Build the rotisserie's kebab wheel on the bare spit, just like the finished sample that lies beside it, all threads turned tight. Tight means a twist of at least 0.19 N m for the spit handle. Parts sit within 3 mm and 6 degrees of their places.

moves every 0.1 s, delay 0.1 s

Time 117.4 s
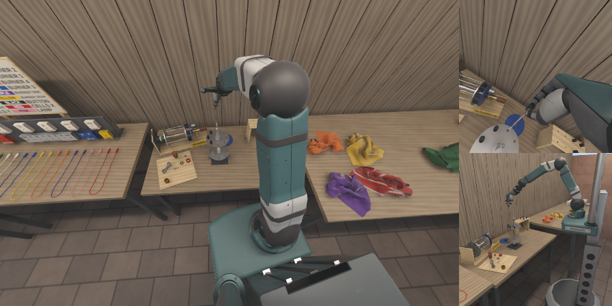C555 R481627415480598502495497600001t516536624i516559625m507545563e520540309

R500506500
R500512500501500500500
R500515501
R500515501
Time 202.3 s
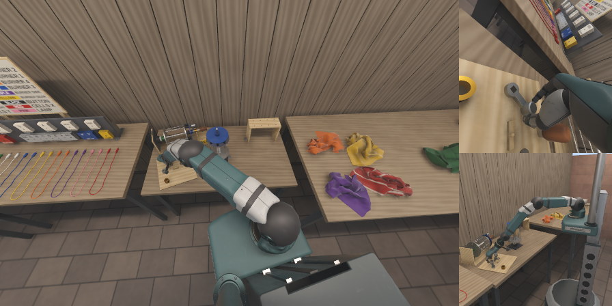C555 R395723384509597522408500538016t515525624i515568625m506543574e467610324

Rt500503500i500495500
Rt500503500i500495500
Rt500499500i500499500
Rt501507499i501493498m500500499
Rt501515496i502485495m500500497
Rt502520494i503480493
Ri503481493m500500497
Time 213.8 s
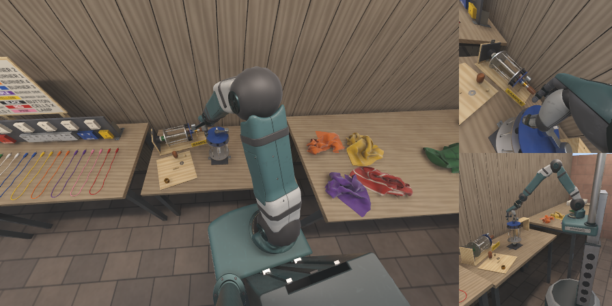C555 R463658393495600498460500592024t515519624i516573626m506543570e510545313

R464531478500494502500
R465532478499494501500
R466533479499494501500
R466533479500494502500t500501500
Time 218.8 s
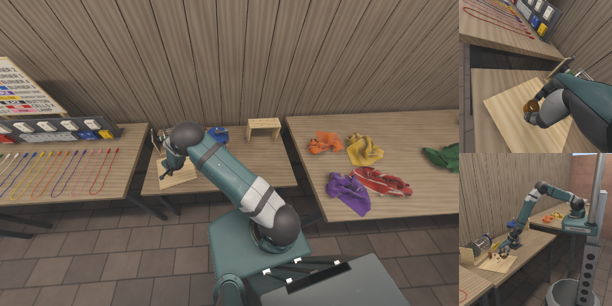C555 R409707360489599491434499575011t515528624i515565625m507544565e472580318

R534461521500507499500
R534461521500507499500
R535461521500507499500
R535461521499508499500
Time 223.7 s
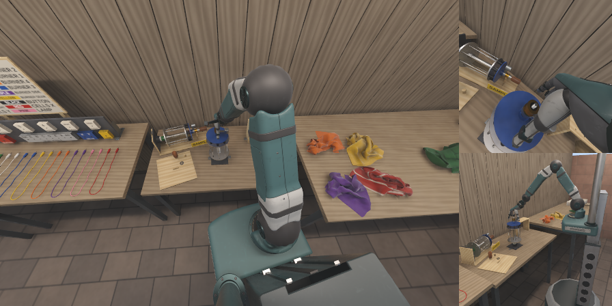C555 R481659402486599498486500599072t515488623i515606624m507544574e517545316

R467494493500495501500t500511502i500489502
R460501490500494502500t500512501i500489501
R456513488499494502500t500511500i500488496
R456523488499495503500i500489491
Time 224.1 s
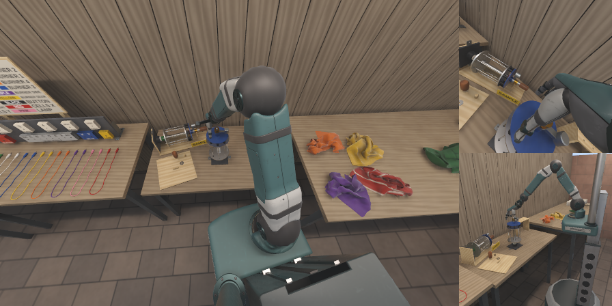C555 R468657399485599497478499598059t515496625i515595626m507544574e512545314

R459532490500496503500i501486483
R462537492500497503500t500501497i501489486
R466542493499498503500t500505493i501492492
R469544495500499504500t500511485i500497498
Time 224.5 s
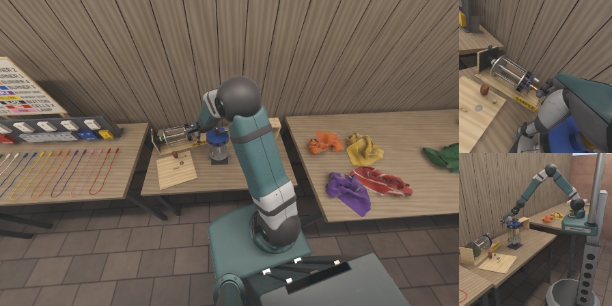C555 R450670395481598495472500596042t516504624i516577610m507544574e502554320

R472545495500499504500t500511484i500498500
R474546495499499503500t500509489
R475547497499500503500t499499502i500497499
R475548497499500504500t499504503i501492498m500500498
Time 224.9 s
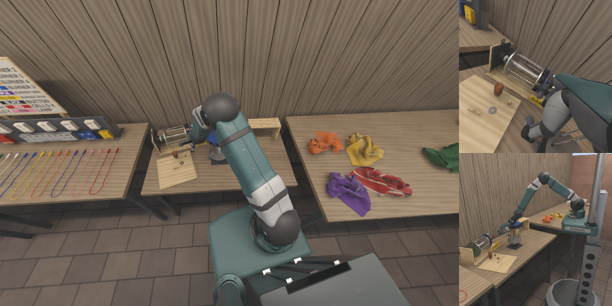C555 R438690393477597493470500595027t516517608i516574608m507544574e491568328

R476547497500500504500t500502497i500499499m499500500
R477544497500500503500t501508494i500497499m500500499
R481537498499500503500t501510494i501494498m500500497
R485527498t500500499i499503501m500500501
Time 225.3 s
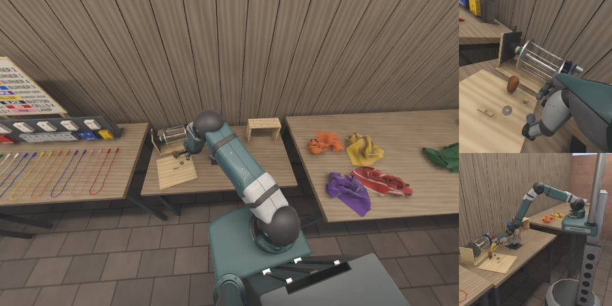C555 R427710391473596491470500595021t516521607i517570606m506544573e483586333

R492514499i499506502
R498504500t500495501
hold
hold
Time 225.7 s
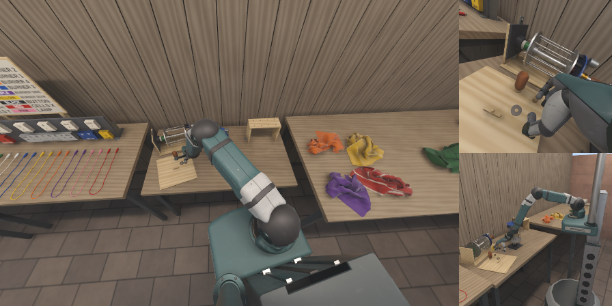C555 R422718391471595491470500595022t516521606i517573608m506544574e480594333

hold
hold
R501500500
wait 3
R494510498500499500500
R488521497500498500500
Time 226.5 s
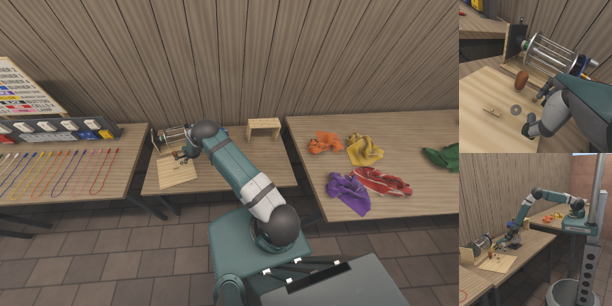C555 R423718391471595491470500595023t516521606i516573608m506544574e480594333

R486525496500498500500
R487525496500498501500
R490520497501498501500
R493514497
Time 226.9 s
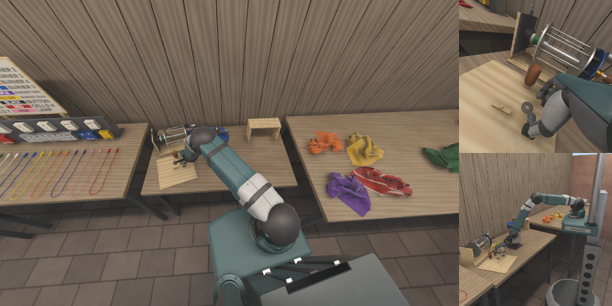C555 R417728389471595490467500594023t516521606i516573608m506544574e476605333

R496507498
R499503499
Rt501504501i501495500
hold
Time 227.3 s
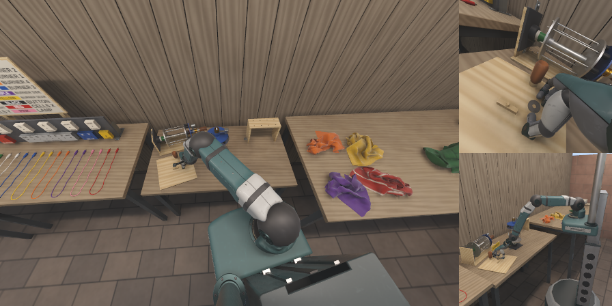C555 R415731389471595490466499594023t516521606i517573607m506544574e475608333

Ri501495500
Ri500495500
Rt500503500i500495500
R500503501500500500500t500498500i500495500
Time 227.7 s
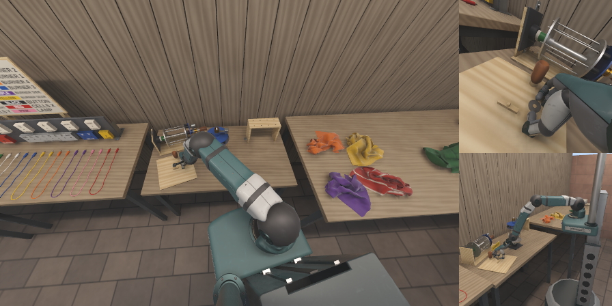C555 R415731389471595490466500594017t517524606i518567608m506544574e475608333

Ri501495500
Ri501495500
Rt500499501i501495500
Ri500496500
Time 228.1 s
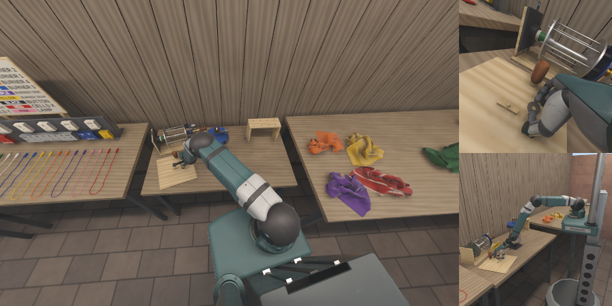C555 R415731389471595490466500594015t517522605i518561607m506544574e475608333

Rt500500501i499500500
Rt500503500i500498498m500500498
Rm500500497
Rt500503500i501496499m500500497
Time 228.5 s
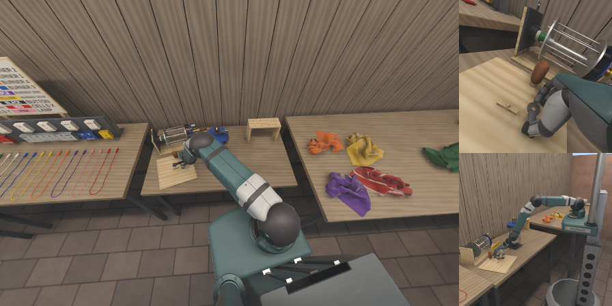C555 R415731389471595490466500594014t517523606i518560608m506544574e475608333

Rm500500497
Rm500500497
hold
R501501500m500500497
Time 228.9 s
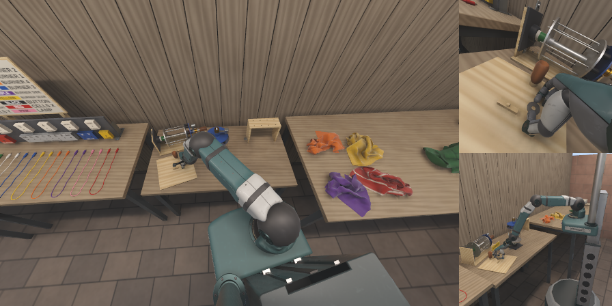C555 R415731389471595490466500594013t518524606i518561608m506544569e475608333

R501498500
R501491500m500500497
R501483500t499501499
R507475501500501500500t499500499i500497498m500500499
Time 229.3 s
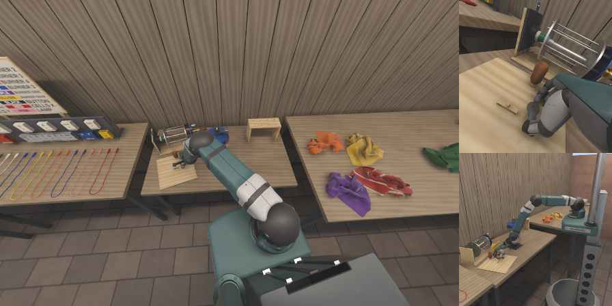C555 R415729388471595490466500594013t518524607i518561609m506544566e476606333

R516467503500502500500m500500501
R523461504500503500500m500500502
R527459504499504500500
R528458503499504499500
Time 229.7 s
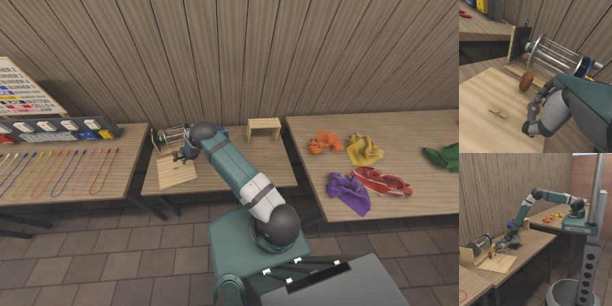C555 R421716390470595491469499595014t517523606i518560608m506544566e479592332

R528457504500504499500t499502499
R528457504500504500500t500503499i501496498m500500499
R528457504499505500500
R528457504499505499500i501495498m500500498
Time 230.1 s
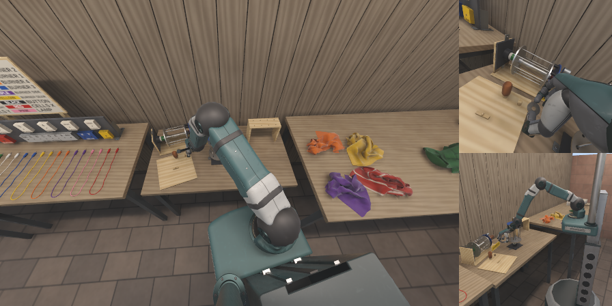C555 R433697391470595493475499597014t517524607i518561608m506544567e488574330

R528457504500504499500t499503498
R528457504500504499500
R528457505499505500500
R529458505499506500500
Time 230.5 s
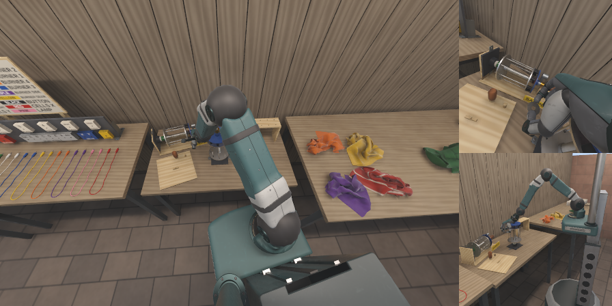C555 R446678393470595495482499598013t517524607i518561609m506544565e498558323

R531459506500506500500
R533461507500506499500
R535463508499506499500
R537469511499507499500
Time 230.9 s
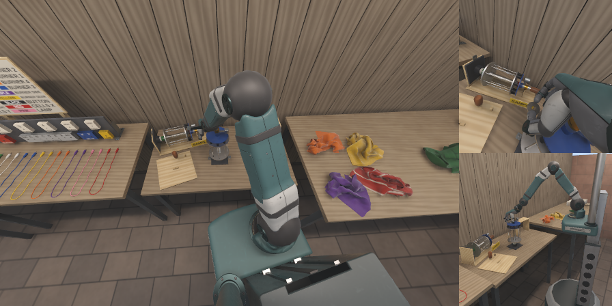C555 R459660395469595498491499600013t517525607i518561609m506544565e509547315

R541478513500508500500
R540489513500508500500
R533498512500507500500t499502499
R522503508500504500500t499501499i501495498
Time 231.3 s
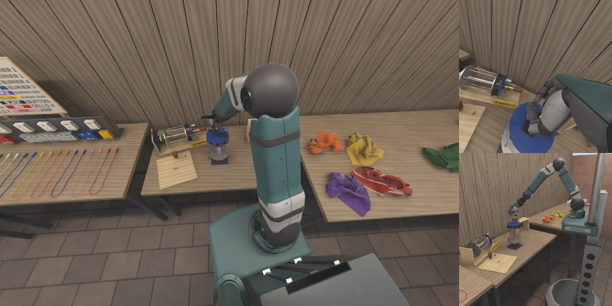C555 R475650400469595501502500600013t517525607i518561609m506544565e517542310

R511503504500502499500i501496498m500500501
Rm500500502
Ri500496498
Rm500500502
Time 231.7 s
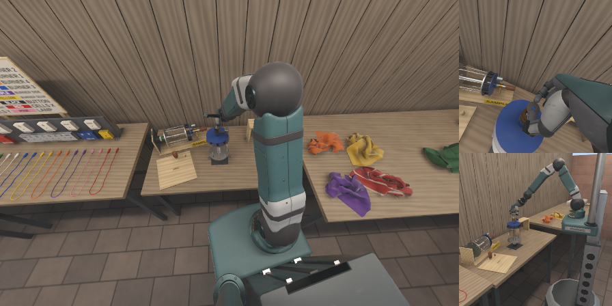C555 R481651402469595502507500600013t517524607i519561609m506544566e519542311

hold
R500501500
R500506501
R499511502
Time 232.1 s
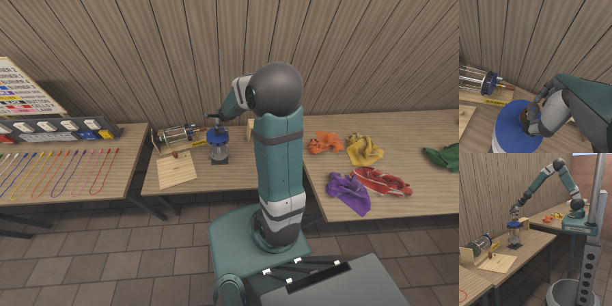C555 R481651402469595502506500600013t517524607i518561609m506544568e519542311

R499512502
R499509501500501500500
R500507500
R500507500500500500500
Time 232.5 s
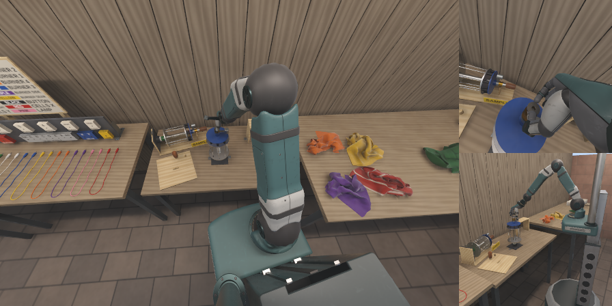C555 R481656403469595502507500600013t517524607i518561609m506544568e518544314

R500507500
R500507500
hold
hold
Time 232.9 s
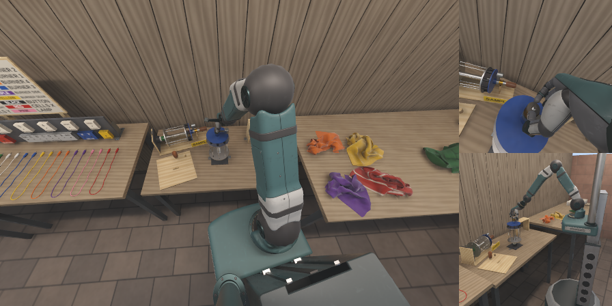C555 R481659403469595502507500600013t517524607i518561609m506544568e517545316

hold
hold
Ri501497499
Rt500501500i500499500
Rt500499500i500501500
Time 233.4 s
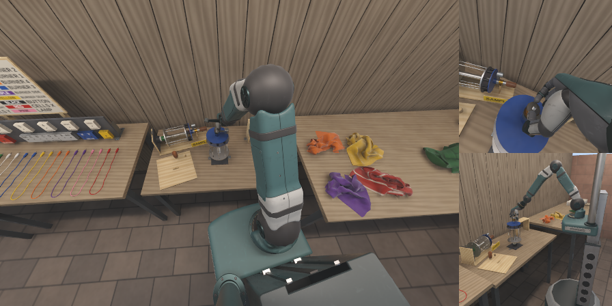C555 R481659403469595502507500600013t517524607i518561609m506544568e517545316

R500501500t499496500i499503500
Rt499494501i499506500
Rt497493501i498511499m500500503
Rt497494500i499508499m500500505
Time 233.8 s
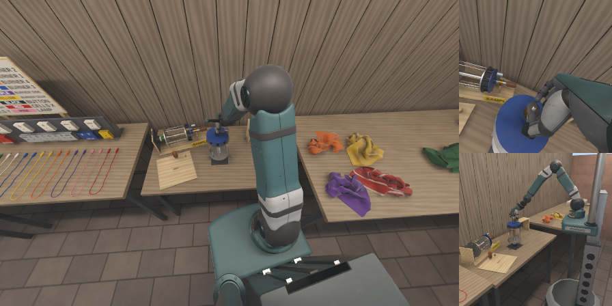C555 R481659403469595502507500600020t516520607i517565609m506544568e517545316

Rt501500499m500500505
R500498500t502505499
R500491500m500500502
R500484500
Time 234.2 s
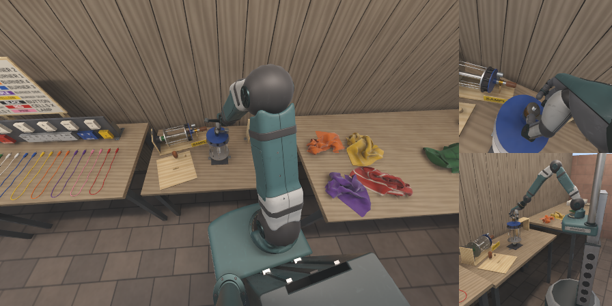C555 R481658403469595502507500600023t516520606i517572608m506544573e517545316

R501482500
R501484500
R500490500
hold
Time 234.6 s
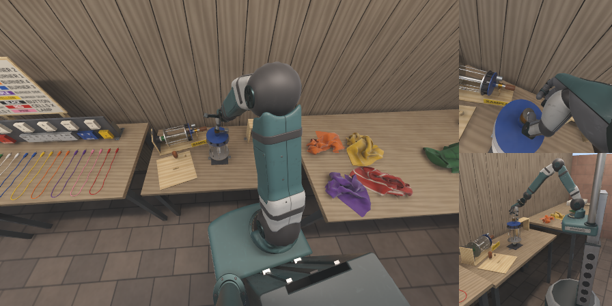C555 R481651403469595502507500600021t516522606i517572608m506544574e519542312

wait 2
Rt501500501i500501502m500500501
Rt501495508i500508510m499501511
Rt501484516i501520516m498512532
Rt499473516i502525514m498541547
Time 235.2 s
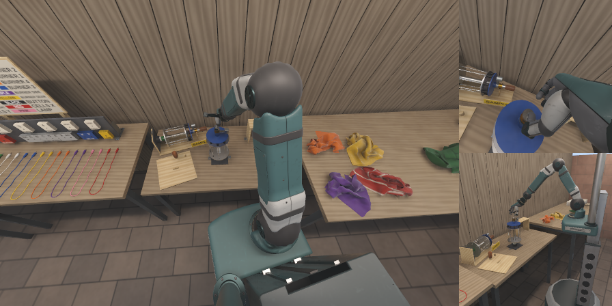C555 R481651403469595502507500600023t517521609i516575612m506543577e519542311

Rt500473508i504520506m499554538
Rt499482500m500544516
Rt498492498i503506499m500523501
Rm500513499
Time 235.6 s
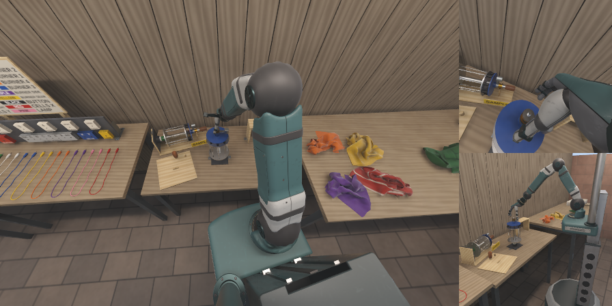C555 R481651403469595502507500600092t517491624i520602625m504594626e519542311

hold
Rm500504500
R499500500t500508502i500494501m500495500
R488502499500497499500t500517501i500485501m500488500
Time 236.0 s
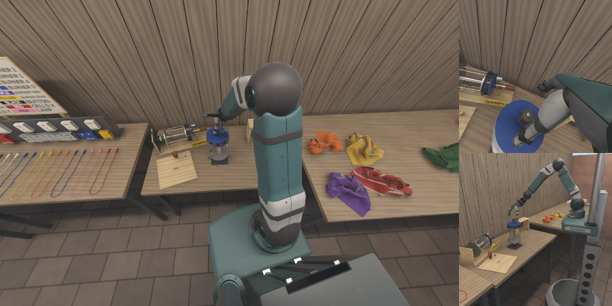C555 R481651403469595502507500600096t515488623i521605624m504606625e519542311

R475505498500492498500t500516501i500486501m500488500
R464510497501488496500t500511500i500489500m500488500
R456515496501486495500t500512500i500489500m500488500
R453521495501485495500t500512500i500489500m500488500
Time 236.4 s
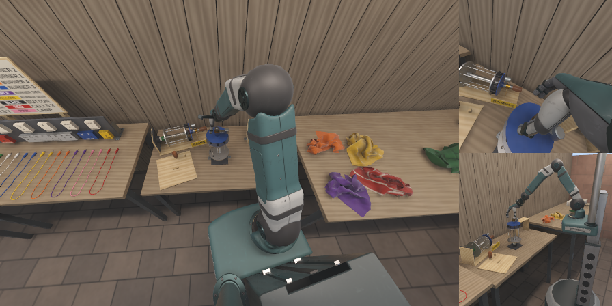C555 R471653402473596499496499600071t515505624i521590626m504593625e515544314

R454526494502485496500t500505500i500491500m500488500
R455529493502486496500t500503500m500495500
R456530493502486496500t500499500i500499500m500500499
R457531494502487496500t500506499i500496499m500499499
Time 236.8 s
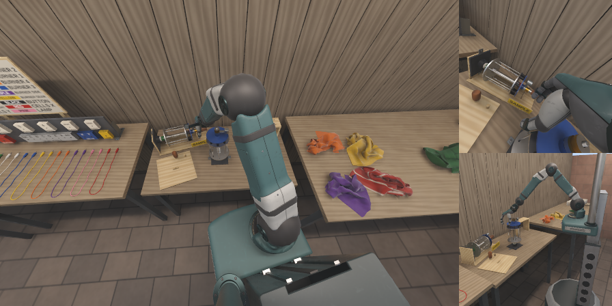C555 R452664400481598496474499597049t515514625i521578626m504579625e504552320

R457532495502487496500t500502500i500499500m500498500
R457532496502487496500t500504500i500496500
R457532497503487496500t500499500i500501500
R457531498503487496500
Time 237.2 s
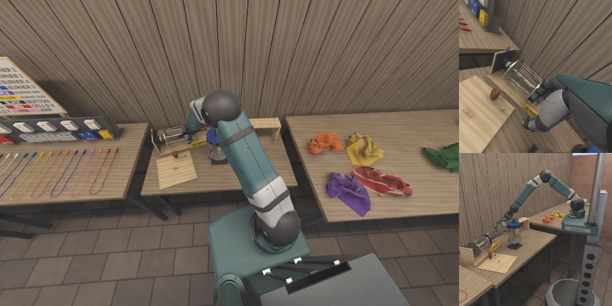C555 R434678398489599495455499589044t515517624i521576625m504578625e492565326

R457531499503488496500t500499500
R457530501503489497500
R459529502503489497500
R465525502503491497500
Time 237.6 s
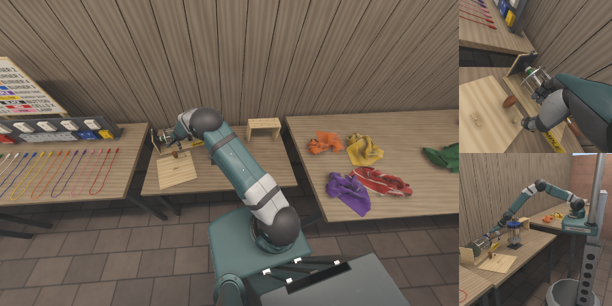C555 R415692398496600498439499579045t515517624i521577625m504577625e481581329

R474519502502493498500
R485510502
hold
hold
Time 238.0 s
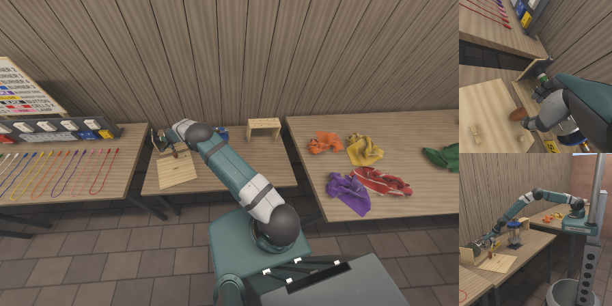C555 R404700399500600500431500572045t515517624i521577625m504577625e475595330

hold
R501508501
R502517503
R503524504
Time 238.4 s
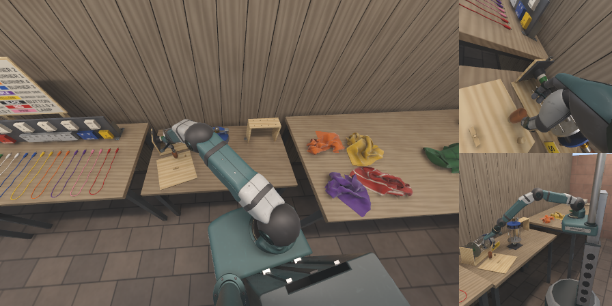C555 R404702399500600500431500572045t515517624i521577625m504577625e475596330

R504527504500501500500t500504500i500496500m500495500
R502525502500500500500i500498500m500499500
R499520499i500497500m500497500
R498514498t500503500m500499500
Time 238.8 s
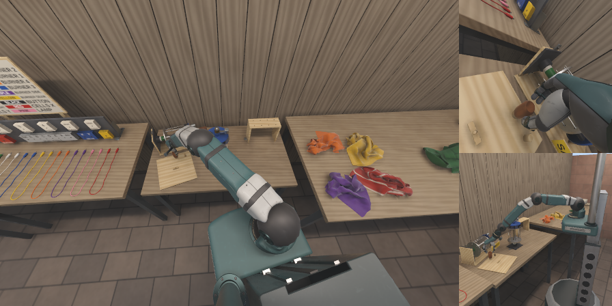C555 R405713400500600500431500573040t515519624i521574625m504575625e474605332

R498510498t500499500i500501500m500501500
R499506499t500504500i500498500m500499500
Rt500499500i500499500
Ri500499500
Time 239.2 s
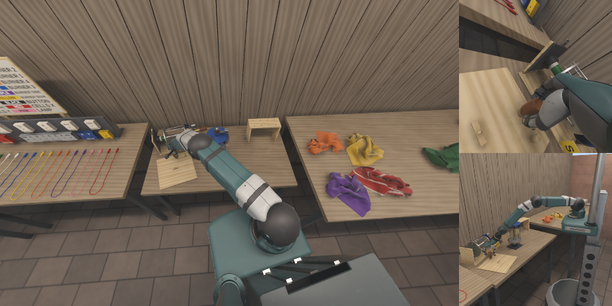C555 R404718400500600500431500572038t515521624i521574625m504575625e474609332

Rt500504500i500496500m500495500
hold
Ri500496500m500495500
Rt500504500i500496500m500495500
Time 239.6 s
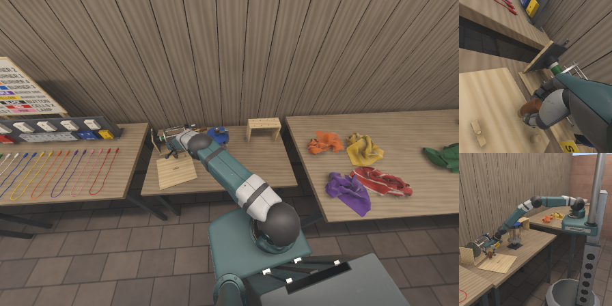C555 R404718400500600500431500572029t515525624i521569625m504569625e474609332

Rt500499500i500501500m500495500
Ri500501500m500495500
Rt500504499i500498500m500500499
Rt500509498i500495499m500500499
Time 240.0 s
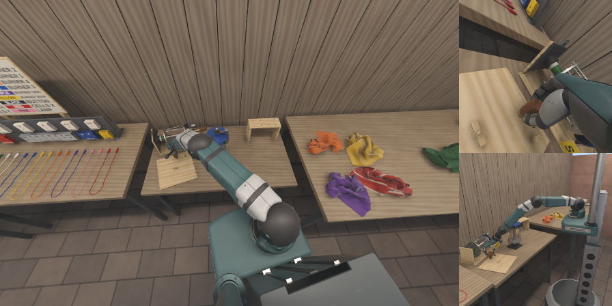C555 R404717400500600500431500572028t515524625i521569625m504565625e474609332

hold
Rt500506499
Rt501506499m500498499
Rt501507499i500495499
